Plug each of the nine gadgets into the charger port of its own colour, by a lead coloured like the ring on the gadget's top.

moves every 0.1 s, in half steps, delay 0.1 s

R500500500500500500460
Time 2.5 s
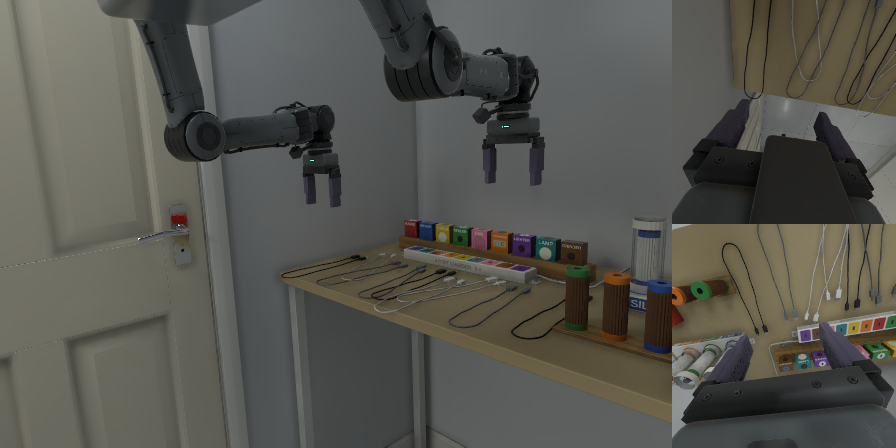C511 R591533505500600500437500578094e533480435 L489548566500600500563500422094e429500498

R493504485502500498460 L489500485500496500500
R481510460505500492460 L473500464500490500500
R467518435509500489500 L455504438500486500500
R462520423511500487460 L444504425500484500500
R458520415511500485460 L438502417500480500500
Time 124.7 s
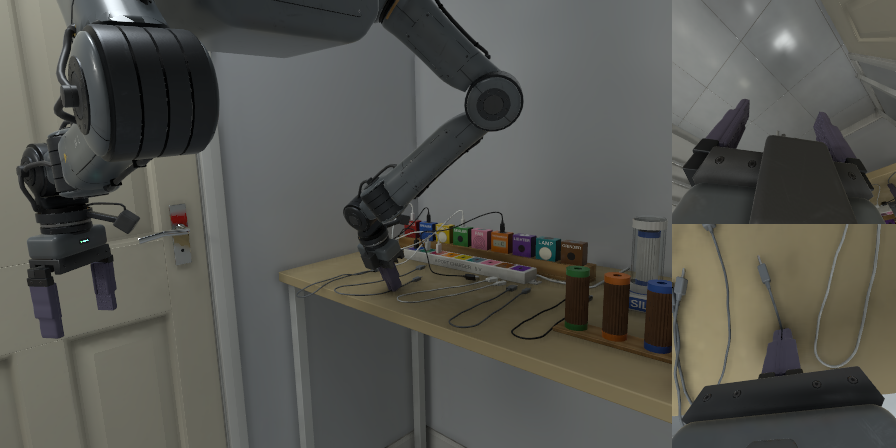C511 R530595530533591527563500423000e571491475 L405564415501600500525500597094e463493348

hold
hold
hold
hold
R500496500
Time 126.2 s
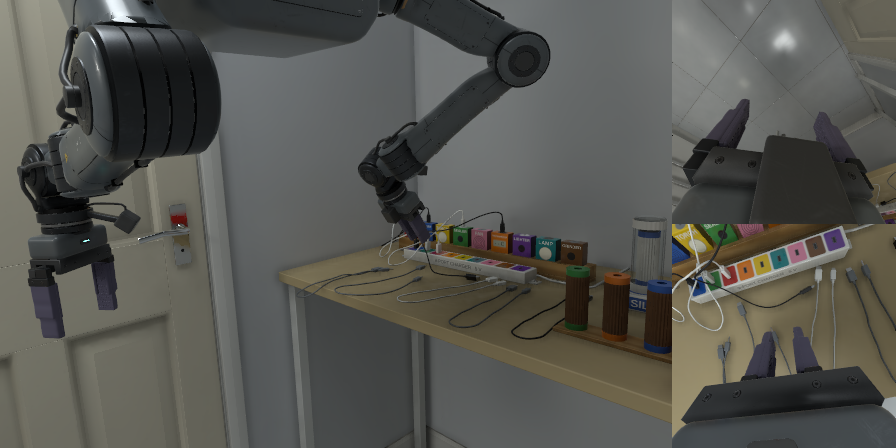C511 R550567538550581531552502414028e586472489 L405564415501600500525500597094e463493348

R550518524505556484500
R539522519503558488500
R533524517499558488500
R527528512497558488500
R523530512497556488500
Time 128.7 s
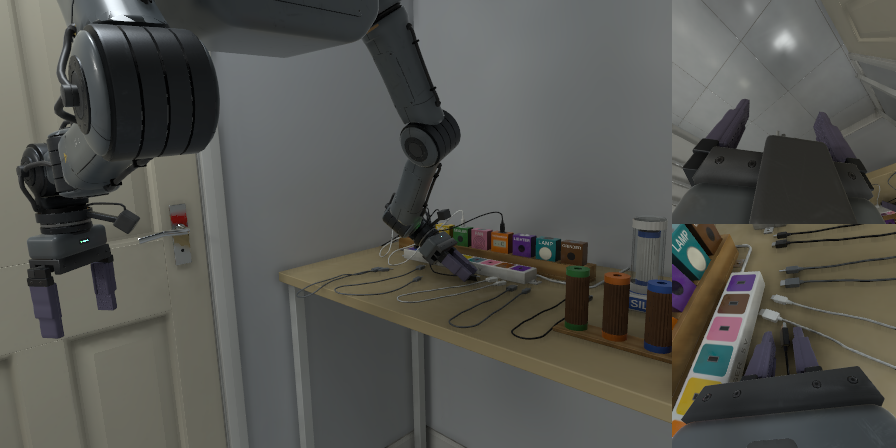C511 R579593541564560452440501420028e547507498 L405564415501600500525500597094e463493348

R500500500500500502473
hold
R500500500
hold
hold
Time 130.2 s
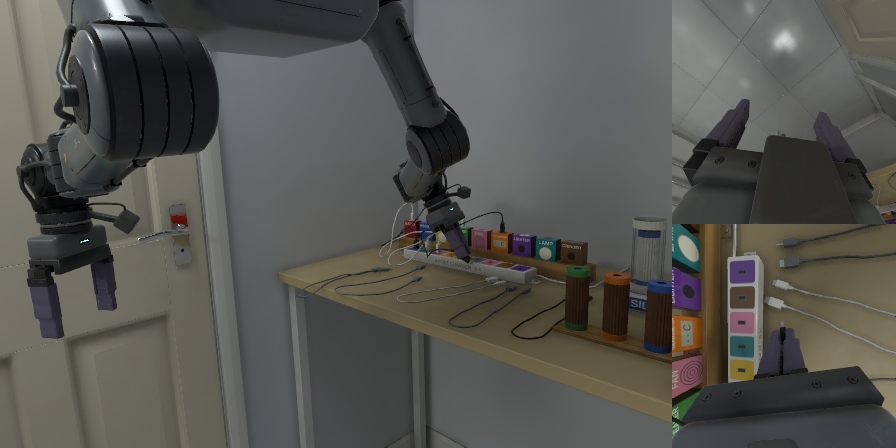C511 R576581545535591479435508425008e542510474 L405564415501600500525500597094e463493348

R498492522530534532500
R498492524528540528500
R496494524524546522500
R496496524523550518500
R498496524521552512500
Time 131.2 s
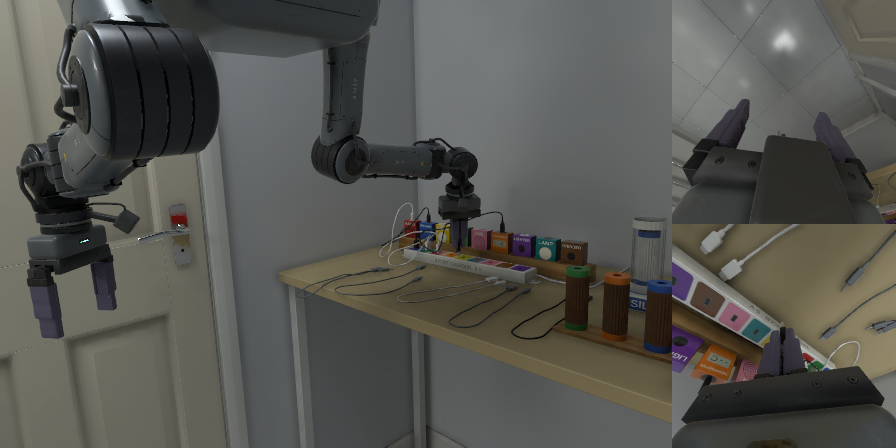C511 R575578558503598521400502501008e499513502 L405564415501600500525500597094e463493348

R496498522521552492500
R496500522523550490500
R496498524523552488500
R498498524523552486500
R498498524525550484500e454442551
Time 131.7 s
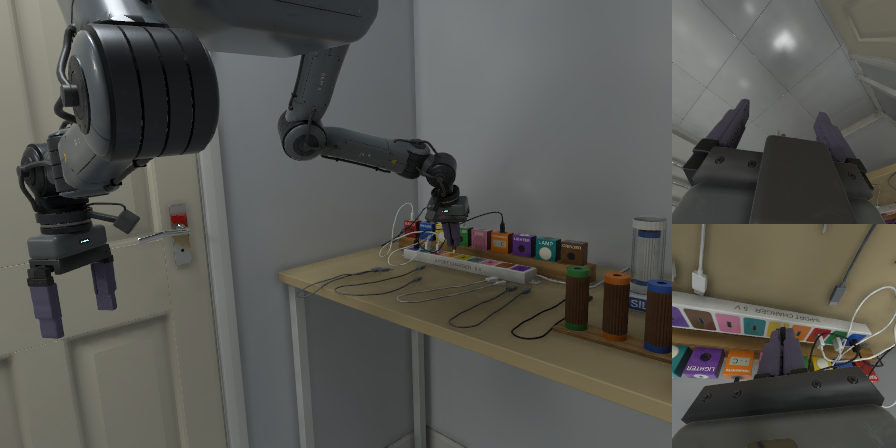C511 R574578564524591535413504550008e479499521 L405564415500600500525500597094e463493348

R498500532523542486500e465456533
R496502546519532487500e483482509
R500512546511520491500e500502498
R505524537504508496500
R508522525
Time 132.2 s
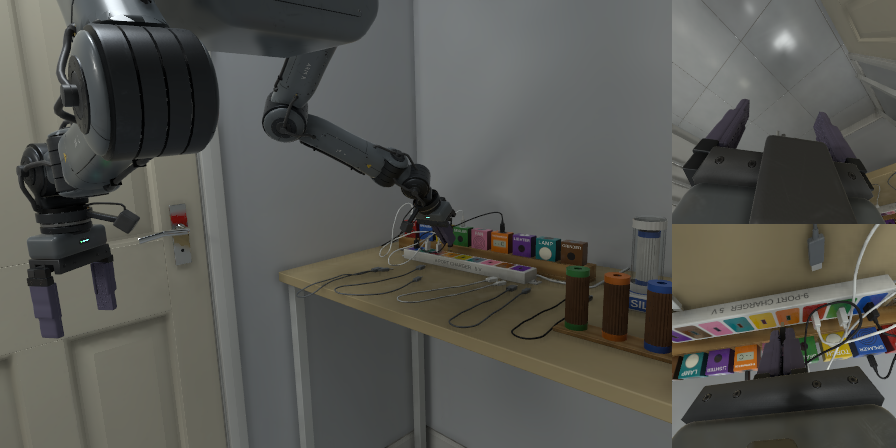C511 R573579574547580538436501577008e472491528 L405564415500600500525500597094e463493348

R505510510
hold
hold
hold
hold
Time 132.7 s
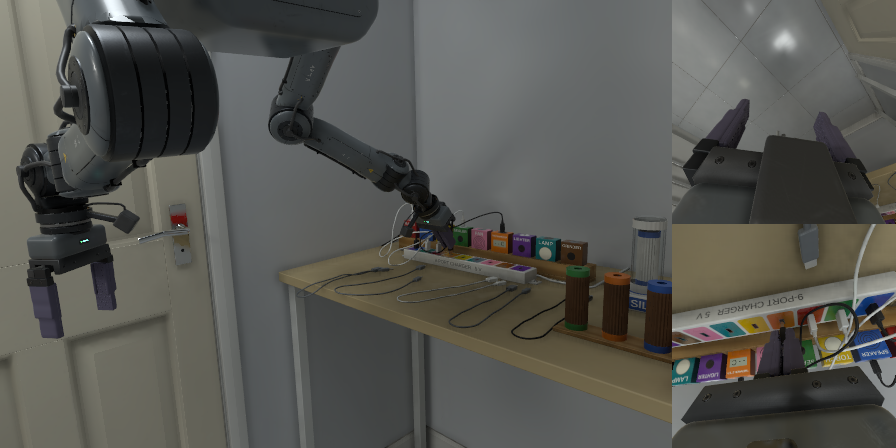C511 R574582577547580538437500578008e475492529 L405564415501600500525500597094e463493348

R500502500
R500506500
R500508500500502502500
R498508500
R498508500
hold
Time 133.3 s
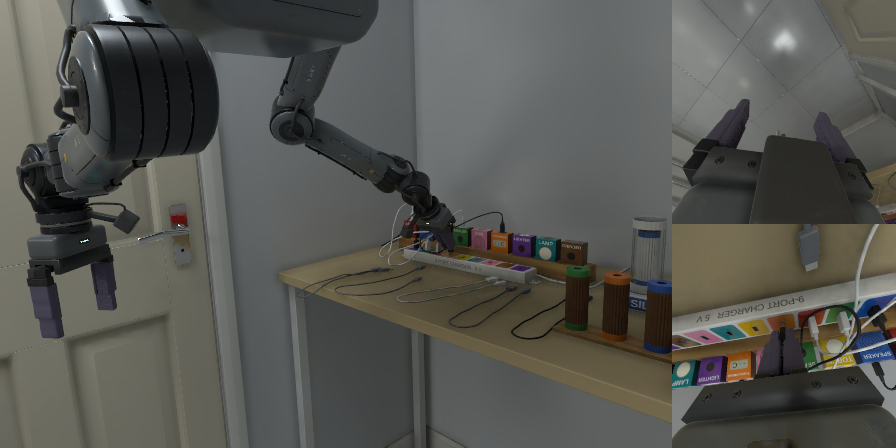C511 R574583577547580537438500578008e476492529 L405564415501600500525500597094e463493348

hold
hold
R494512496498498502500
R492518493498500504500
R491522491498500506500
R491526489
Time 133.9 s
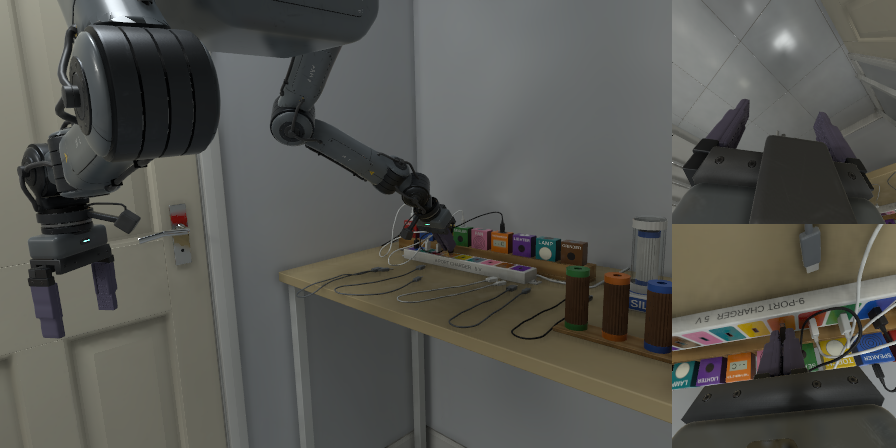C511 R574584577547580538437500578008e476493528 L405564416501600500525500597094e463493348

R489530489496500506500
R489532489
hold
R489524489
R494514494498500504500
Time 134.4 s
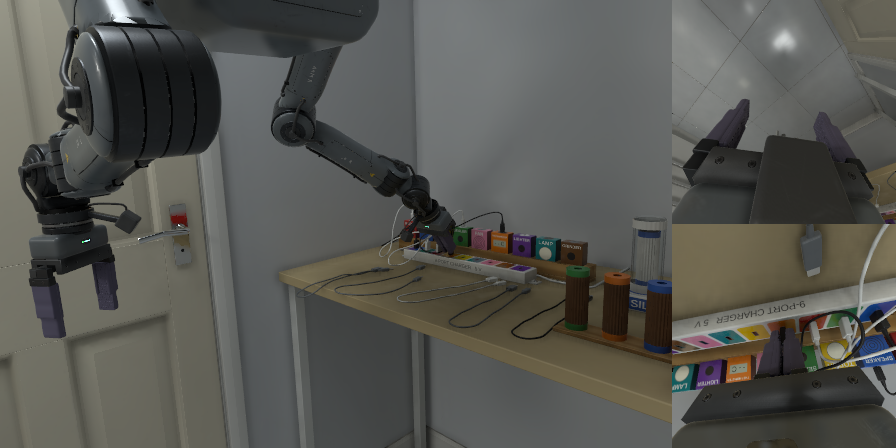C511 R574585577547579538437500578008e476493528 L405564416501600500525500597094e463493348

R498504498498500502500
R500502500498500502500
hold
hold
R500502500500500502519
hold
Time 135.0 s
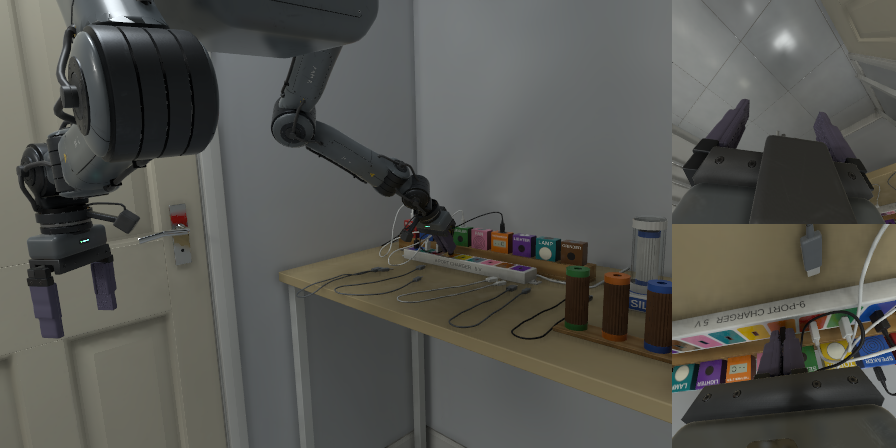C511 R574585577547580538437500578008e477494528 L405564415501600500525500597094e463493348

hold
hold
hold
hold
hold
Re500518472
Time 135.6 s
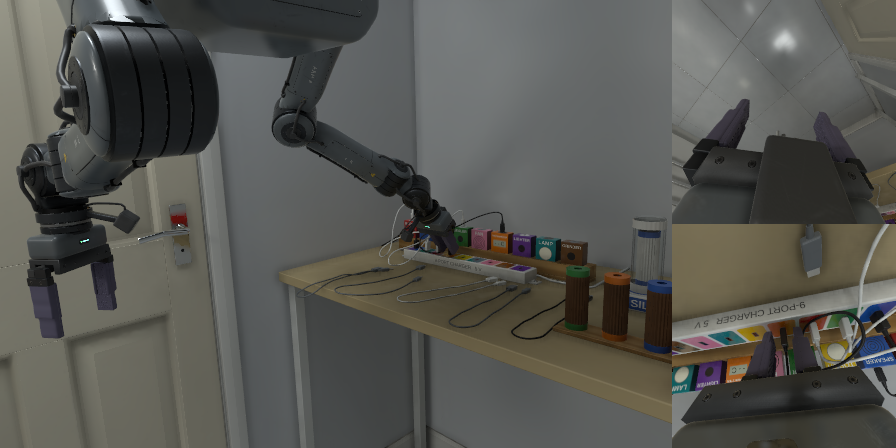C511 R574585577546580538437500578027e477494528 L405564415501600500525500597094e463493348

Re503540440
Re508548426
Re516546425
Re524542426
Re530538428
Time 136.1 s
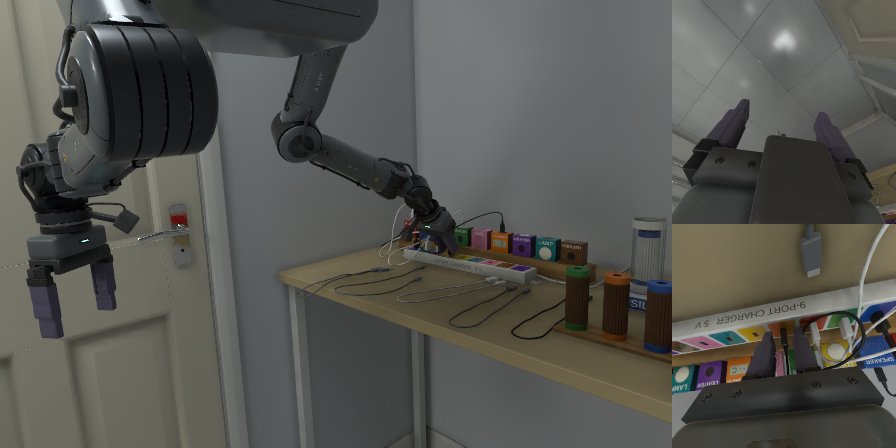C511 R574585577547580538437500578027e479503514 L405564415501600500525500597094e463493348

Re535536431
Re543532433
Re549528436
Re555524438
R500500500e559520442
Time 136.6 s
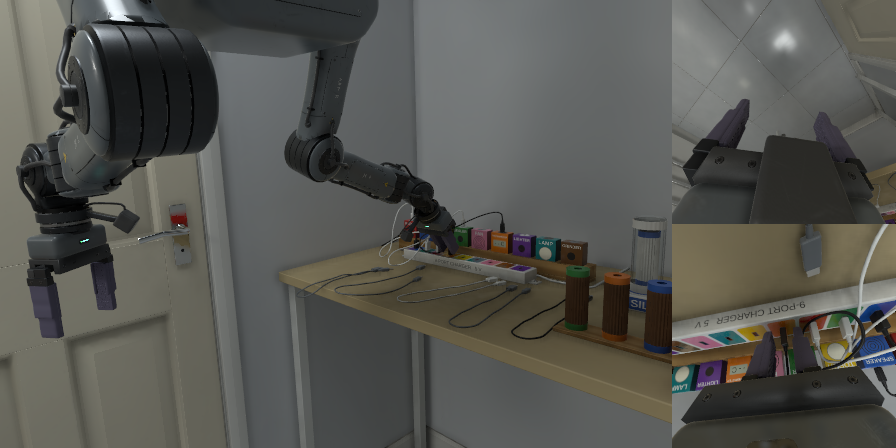C511 R574585577547580538437500578027e490512495 L405564415501600500525500597094e463493348

Re562516447
Re568512449
Re572508453
Re575502460
Re577498464
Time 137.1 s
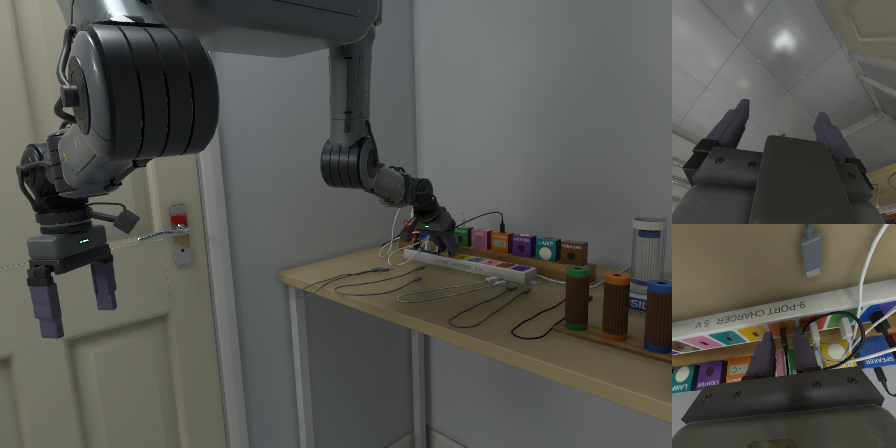C511 R574585577547580538437500578027e507516481 L405564415501600500525500597094e463493348

Re579494470
Re580490474
Re580484480
R496492498e578480482
R485468491e554482474
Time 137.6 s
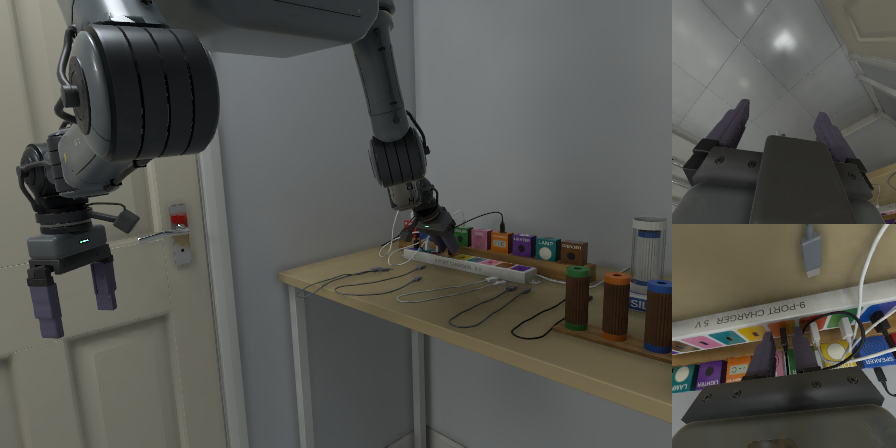C511 R574585577547580538437500578027e529514473 L405564415501600500525500597094e463493348

R465444487e526488470
R436428491500500500500
R414424497500504504500
R399438504501516514500
R395454510502528526500
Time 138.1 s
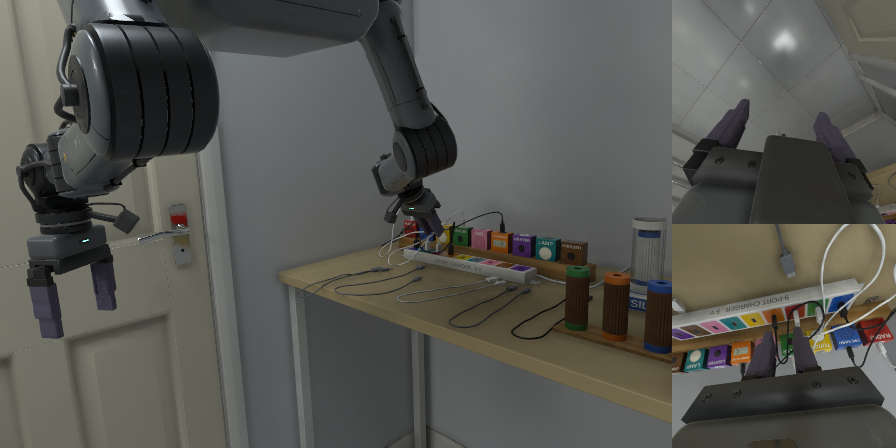C511 R561570574546580537438499579027e539510468 L405564415501600500525500597094e463493348

R391462512504536530500
R393468512506540533500e533492591
R399472514508542531500e547480592
R403476513508544531500e540478581
R407478511512546529500e518486560
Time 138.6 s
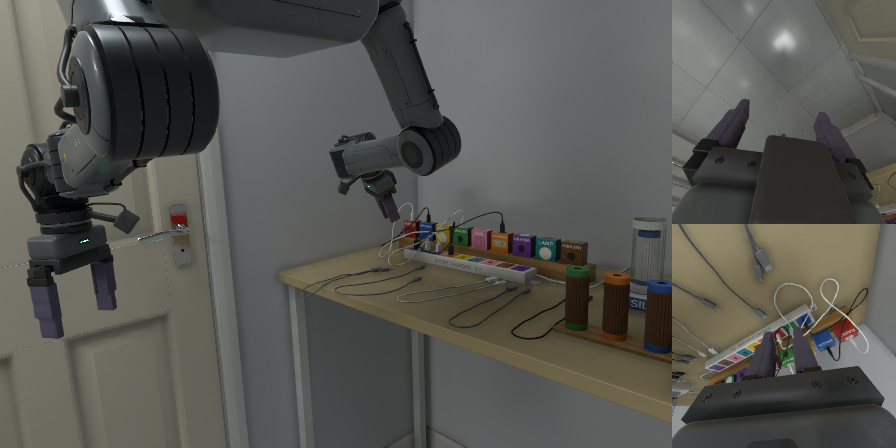C511 R532560577534590529469482593027e545509487 L405564415501600500525500597094e463493348

R409478511516546529500e497496540
R415478512518546527500e486502527
R421482510522548528500e484504521
R429484509526548528500e485504515
R435486505528546526500e485502519
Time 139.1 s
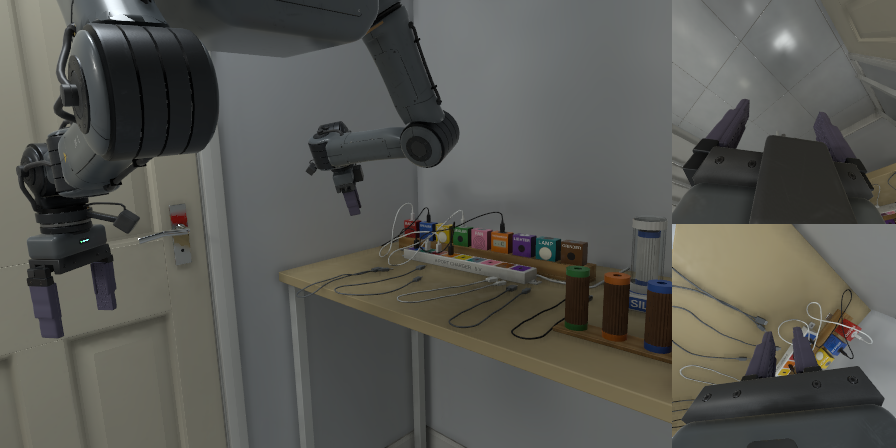C511 R508554579522593531517465592027e546507498 L405564415501600500525500597094e463493348

R441486506530544526500e482500521
R447486506532544527500e479504516
R454490504532544527500e472510502
R460490505534542525500e467514485
R462492503534540525500e450528452
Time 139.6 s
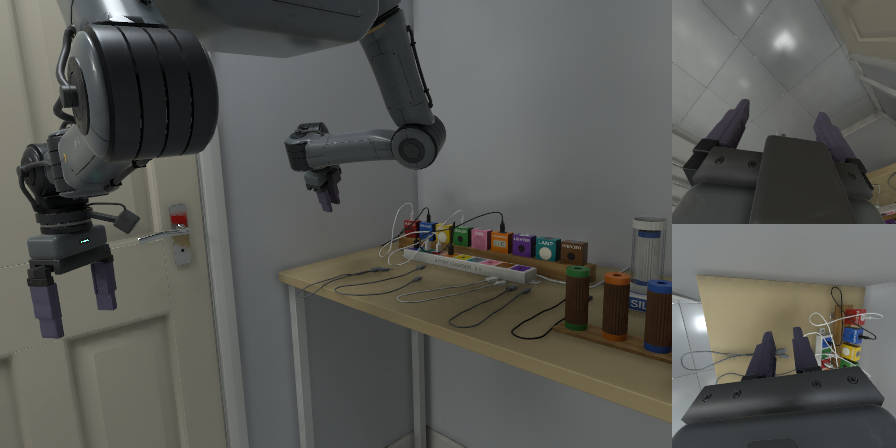C511 R493551581516586549562453562027e541508502 L405564415501600500525500597094e463493348

R466492501534540527500e430536418
R470492502534538527500e427530410
R478492502531530520500e442518425
R490496501517516511500e469508460
Re493502485
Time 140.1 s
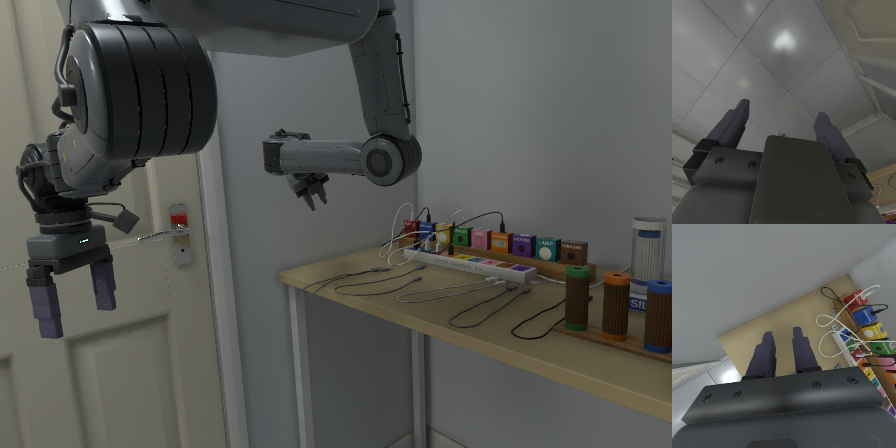C511 R484549581518571568588458521027e524515485 L405564415500600500525500597094e463493348

hold
hold
B499500498
B496500489
B492499474
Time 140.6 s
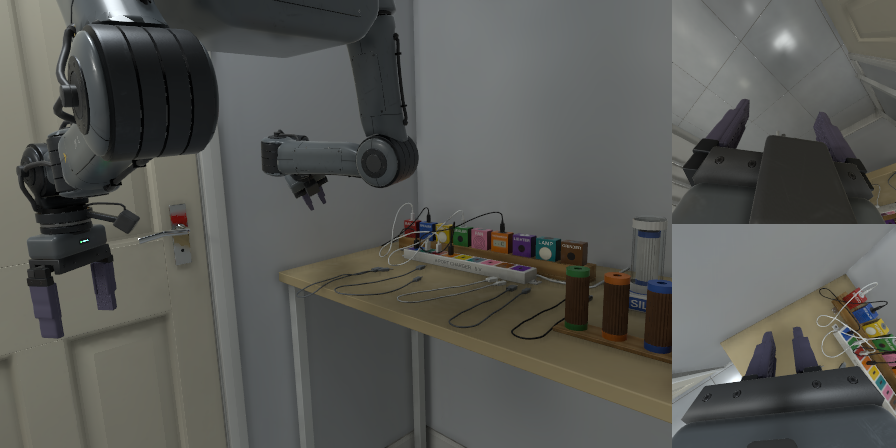C511 R484549581518570569589459518027e523515483 L405564415500600500525500597094e463493348

B486499458
B482499445
B479499436
B477499432
B477499433
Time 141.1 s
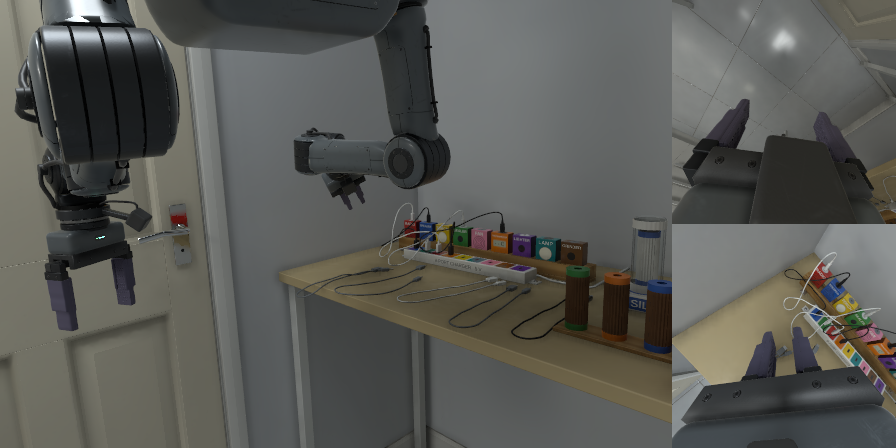C511 R515549572530570565591459503027e537515469 L409564422501600500541500591094e455493346

B480500438
B483500447
B487499460
B492499475
hold
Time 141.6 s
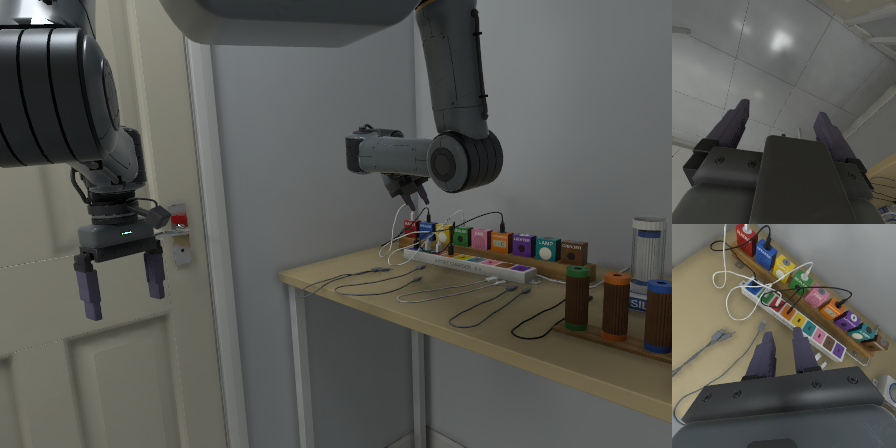C511 R552549553543570557590459483027e552515447 L416564429500600500560500580094e444493345

R498500502
hold
hold
hold
hold
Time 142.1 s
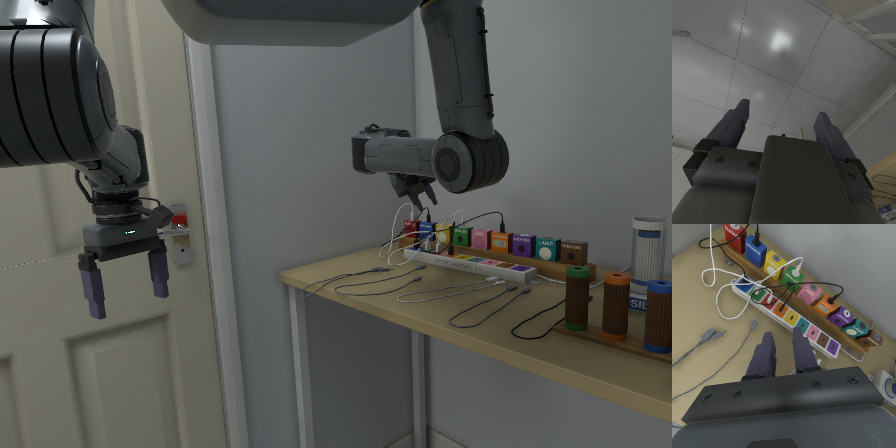C511 R555549551544570556589459482027e552515446 L417564430501600500561500579094e444493345

R497482486e481502487
R493466465e458502469
R487464437e435498435
R485466413e415488403
R484472396e434476391
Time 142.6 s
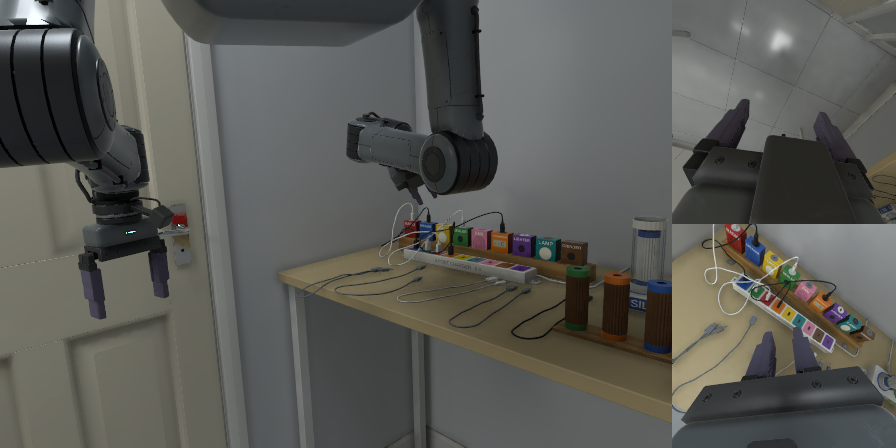C511 R553543544543570556589459482027e544515438 L417564430500600500561500579094e443493345

R484476396e487472403
R485480407e524474422
R486486419e525472432
R489492439
R491496457
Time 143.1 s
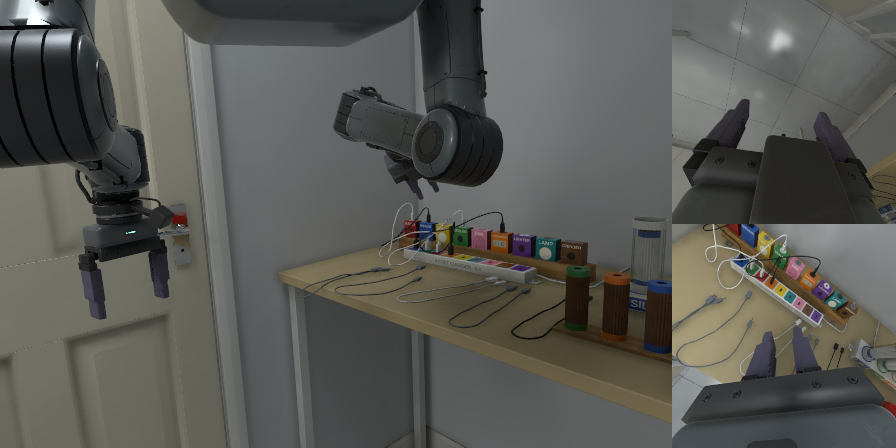C511 R549536518544570556589459482027e540508413 L417564430501600500561500579094e444493345

R496498478
hold
hold
hold
hold
hold
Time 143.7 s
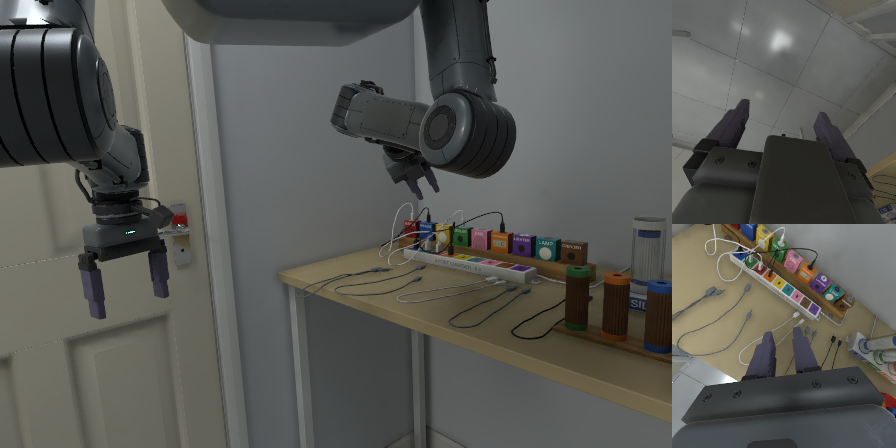C511 R548536512544570556589459482027e541505408 L417564430500600500561500579094e444493345

hold
R496500504498496498500
R491500509498490496500
R487500517496484494500
R484500523495478492500
R478498530493470487500
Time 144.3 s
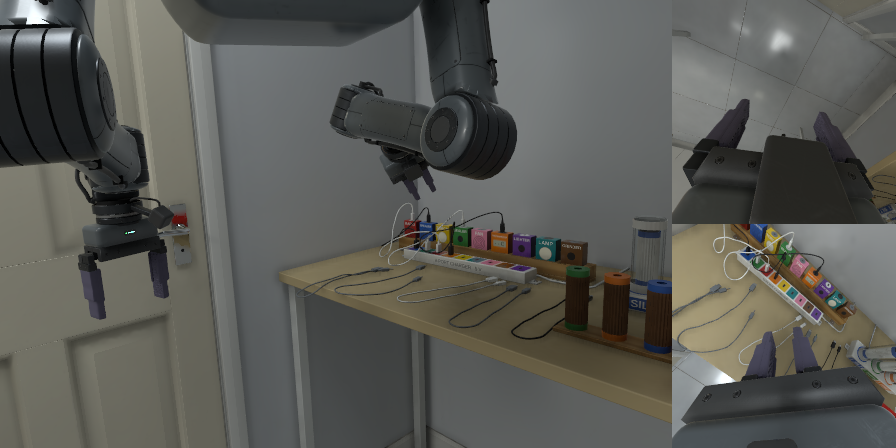C511 R546536515541570558589455491027e541506409 L417564430500600500561500579094e444493345

R473498534491464483500
R469498538491458481500
R465498541490452477500
R460498545488446471500
R454498547488440467500
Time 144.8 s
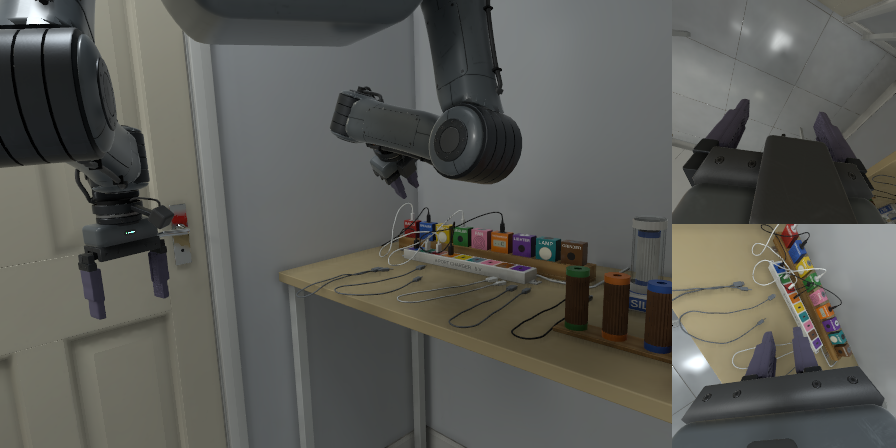C511 R537536525530569566575440528027e545509415 L417564430501600500561500579094e444493345

R452498546489436463500
R450500544489432459500
R448498544489430455500
R450500544490426449500
R451502542492422445500e536506551
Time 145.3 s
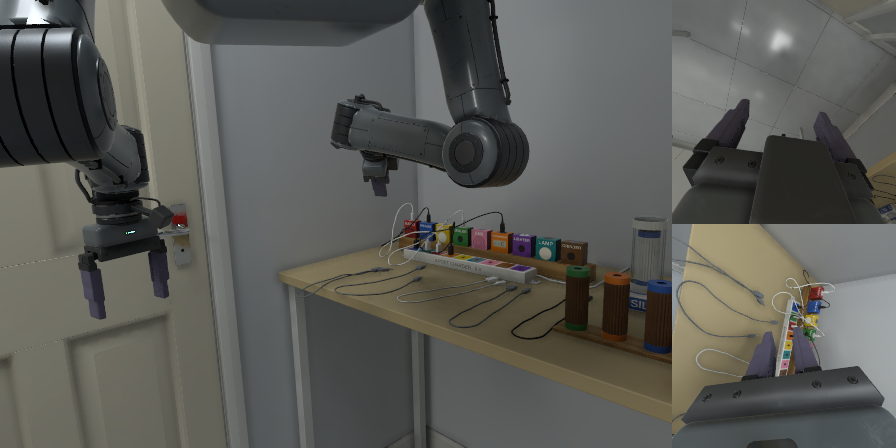C511 R524535537513568572516427566027e552512426 L417564430500600500561500579094e444493345

R455504539492420441500e534504551
R459506535491418437500e534502555
R463508533491418433500e534500557
R470510530493418431500e534496557
R478512526493418429500e534494557
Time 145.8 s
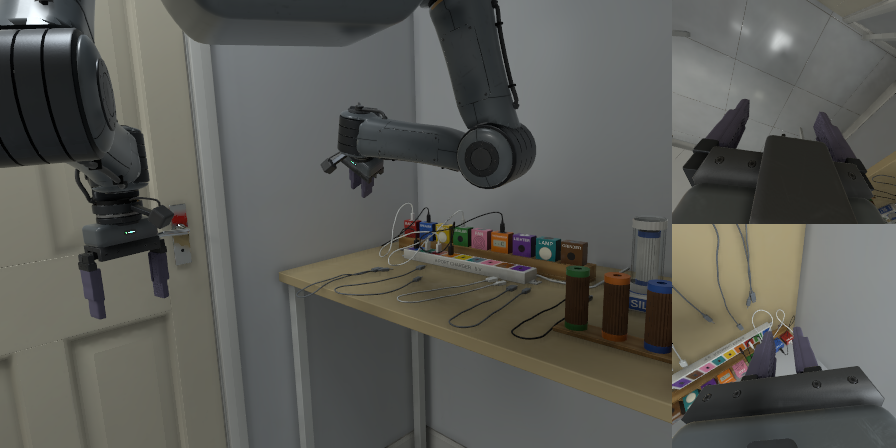C511 R512537548499571570428450549027e561513441 L417564430500600500561500579094e444493345

R488514527492418427500e532492557
R496514528492418425500e532488557
R506512527492420425500e530486554
R516512525490422425500e528484554
R524512524486424425500e528482552
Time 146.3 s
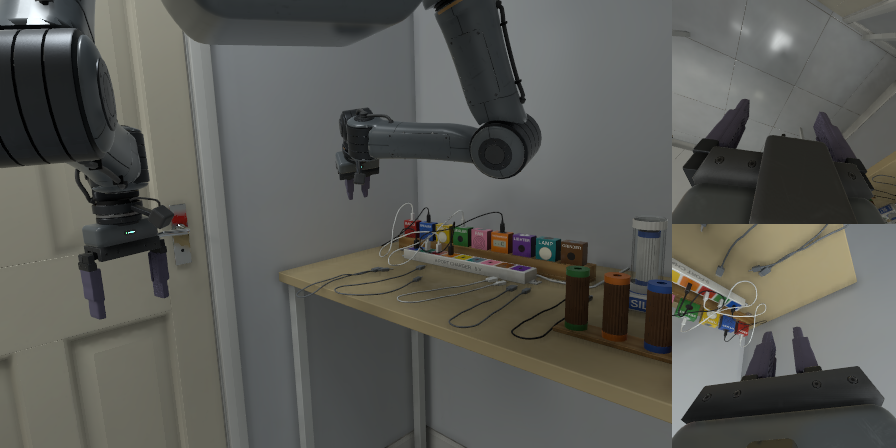C511 R511541555500577563404517479027e570511457 L417564430500600500561500579094e444493345

R534508527486428427500e526478550
R542506527483432429500e527476546
R546502526481436430500e525476546
R550498526481440434500e523476544
R554496526479444436500
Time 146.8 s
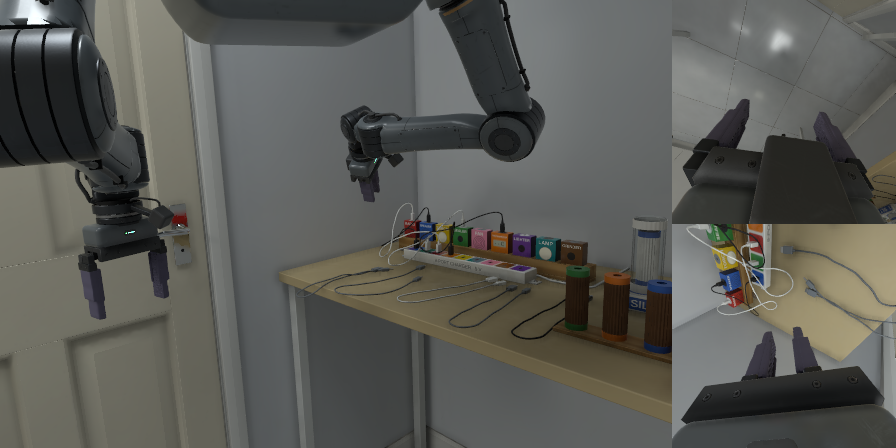C511 R522543562516582555466557426027e578504471 L417564430501600500561500579094e444493345

R558492525477448440500
R560488523476454444500
R557484520476460448500
R555482520478464452500e517472535
R551482518477468456500e518472531
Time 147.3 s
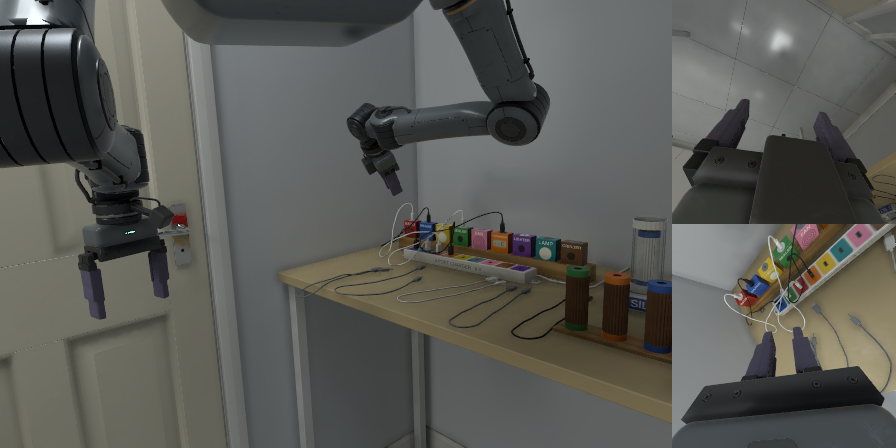C511 R538540569537579549531539414027e584498480 L417564430501600500561500579094e444493345

R549484516479474460500
R543482513481478466500
R537484511482482473500
R531486508486486477500
R524488506489490483500
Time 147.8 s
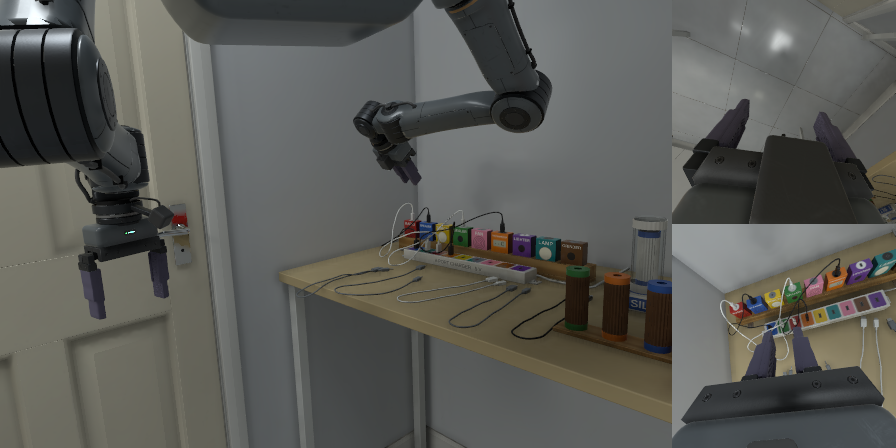C511 R550535573551573545558509419027e587492486 L417564430501600500561500579094e444493345

R516492505493492487500
R510496503497496492500
R504498500498498498500
hold
hold
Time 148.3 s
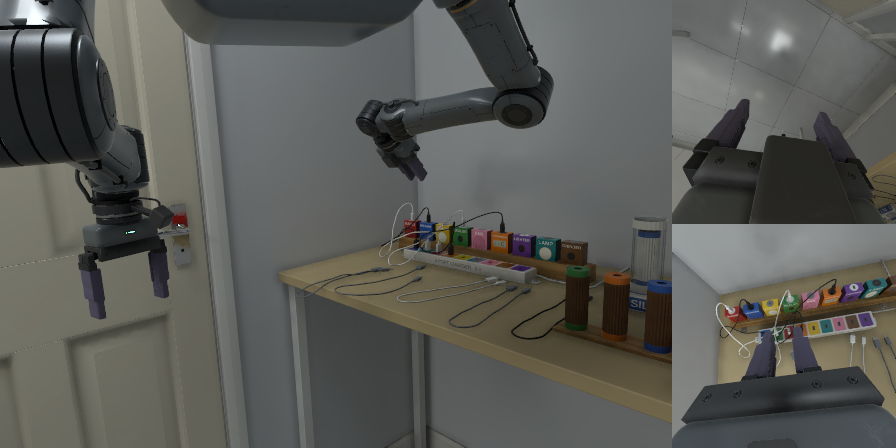C511 R553533573555571544563500422027e589490487 L417564430500600500561500579094e444493345

hold
R496524496
R491552491
R487578485502498496500
R483594483506494494500
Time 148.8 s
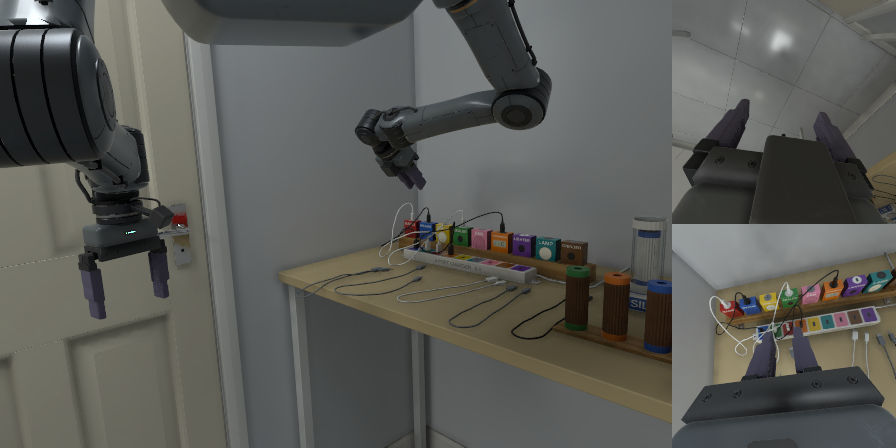C511 R551541572555571544563500422027e588491487 L417564430500600500561500579094e444493345

R483604481507490492500
R484608479507490492500
R484608479509490493500
R482606479509488493500e452512528
R487596483507488492500
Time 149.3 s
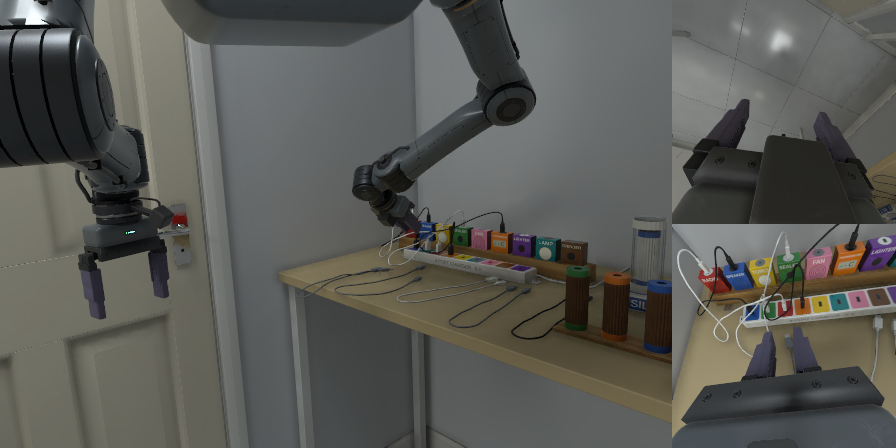C511 R547570567556563554569500428027e583488495 L417564430500600500561500579094e443493345

R491584487507490492500
R498562498504494494500
R500544502
R502524500
hold
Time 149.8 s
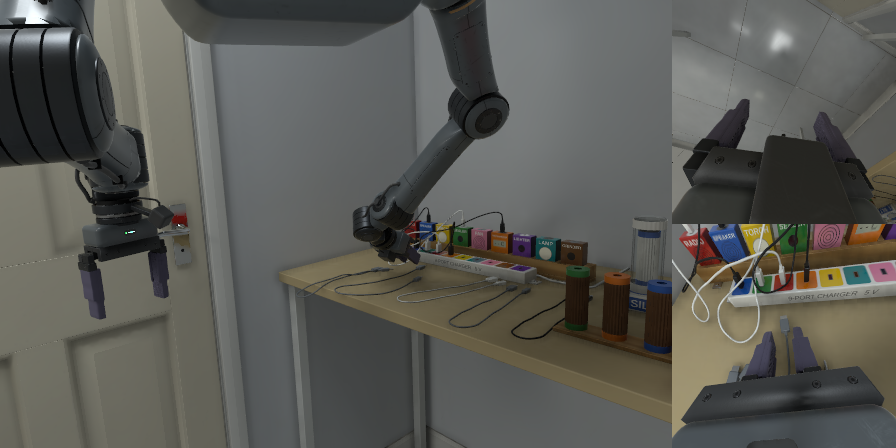C511 R546588565556557560574500432027e571494498 L417564430500600500561500579094e443493345

hold
hold
R513504515500498500500
R526510530
R530514532
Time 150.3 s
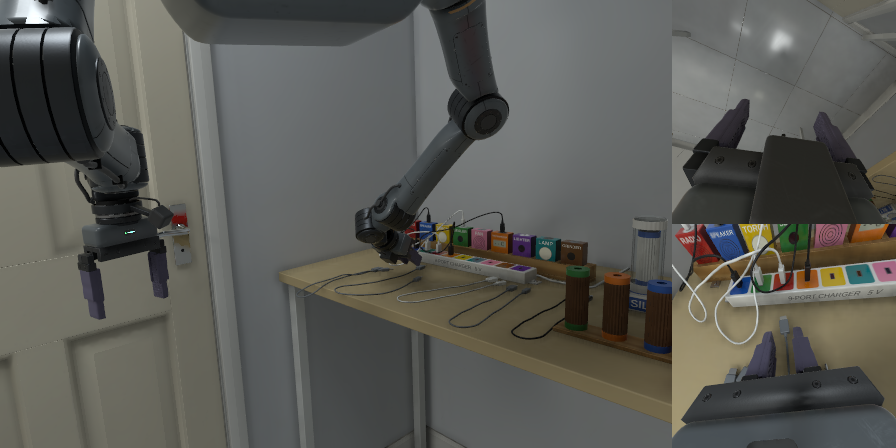C511 R548589568555558560574500433027e570494497 L417564430500600500561500579094e444493345

R522518526
R513518515
R507516509
R504510504
hold
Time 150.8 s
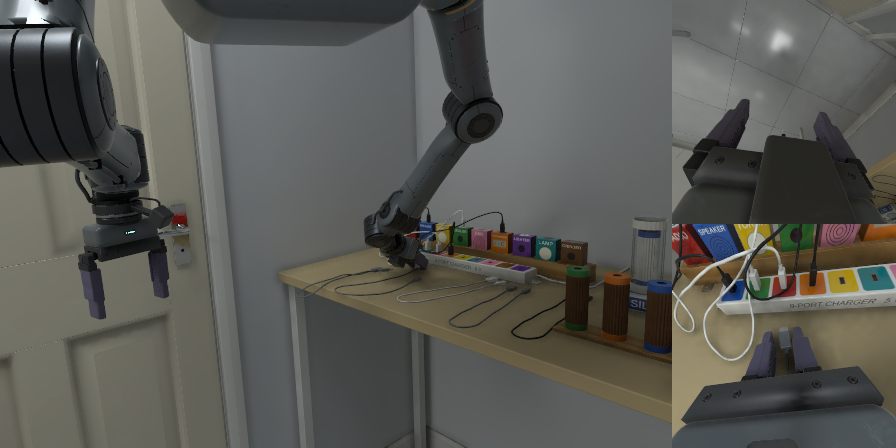C511 R552593573555558560574500433027e567496497 L417564430500600500561500579094e444493345

hold
R500500500502500502473
hold
R500500500500500500500
hold
hold
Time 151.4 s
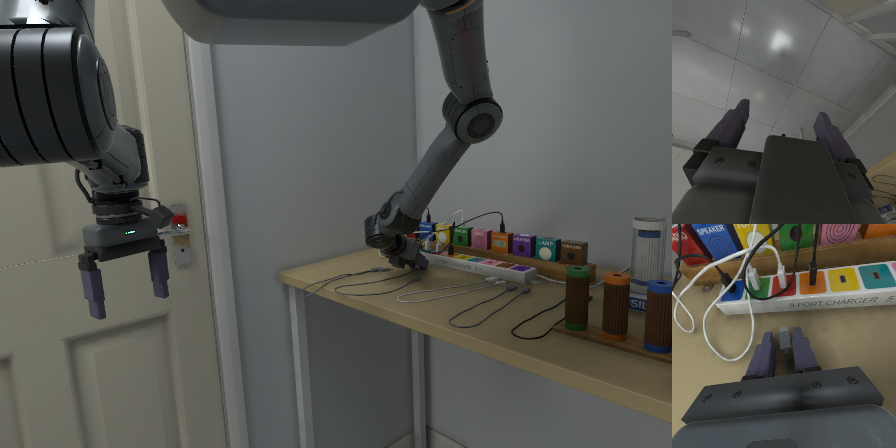C511 R553593573555558561574501433027e567496497 L417564430500600500561500579094e444493345

hold
R500496498
R498472498
R500444496
R514416495498502502500
